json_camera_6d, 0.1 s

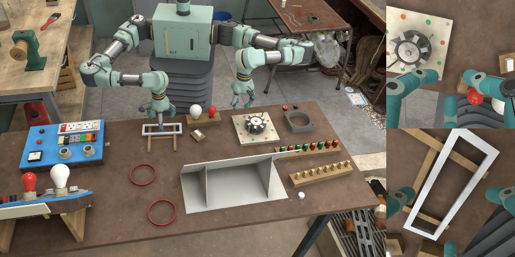R -152 -40 1454, 0 68 73, -6 -73 68, 97, tips 0 -56 147, 49 28 147, -49 28 146. L 202 -105 1327, 0 66 75, -64 57 -51, 36, tips 0 26 147, 23 -13 147, -23 -13 147. Base. Camera 1903, 1 -68 -73
{"right": {"position": [-0.152, -0.040, 1.454], "rotation": [-0.998, 0.046, -0.039, -0.061, -0.731, 0.679], "gripper": 0.097, "thumb": [0.000, -0.056, 0.147], "index": [0.049, 0.028, 0.147], "middle": [-0.049, 0.028, 0.146]}, "left": {"position": [0.202, -0.105, 1.327], "rotation": [0.767, 0.480, -0.426, -0.642, 0.574, -0.509], "gripper": 0.036, "thumb": [0.000, 0.026, 0.147], "index": [0.023, -0.013, 0.147], "middle": [-0.023, -0.013, 0.147]}, "base": [0.000, 0.000, 0.000]}

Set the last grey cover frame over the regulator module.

{"right": {"position": [-0.151, -0.037, 1.457], "rotation": [-0.998, 0.046, -0.040, -0.061, -0.732, 0.679], "gripper": 0.096, "thumb": [0.000, -0.057, 0.147], "index": [0.049, 0.028, 0.147], "middle": [-0.049, 0.028, 0.146]}, "left": {"position": [0.202, -0.105, 1.327], "rotation": [0.767, 0.480, -0.426, -0.642, 0.574, -0.509], "gripper": 0.036, "thumb": [0.000, 0.027, 0.147], "index": [0.023, -0.013, 0.147], "middle": [-0.022, -0.013, 0.147]}, "base": [0.000, 0.000, 0.001]}
